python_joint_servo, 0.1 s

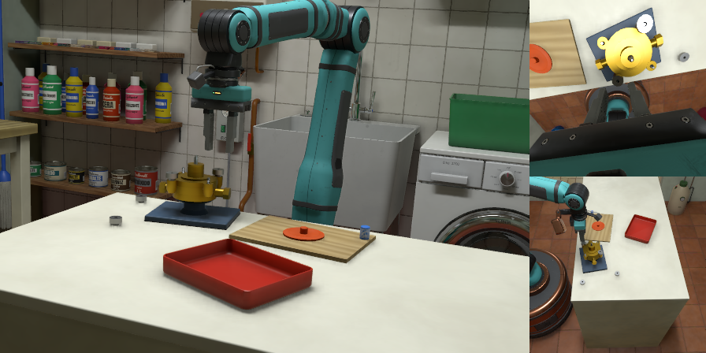R joints -1 -17 115 0 82 167, 480 9 145, -1 0 -100, 25 -97 0, 34. Camera 1495 763 351, -83 -52 -21, -54 84 6
arm.servo_j([-0.022, -0.295, 2.008, 0.000, 1.434, 2.911])
arm.gripper.move(0.034)

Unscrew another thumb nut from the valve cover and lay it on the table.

arm.servo_j([-0.020, -0.294, 2.018, 0.001, 1.423, 2.907])
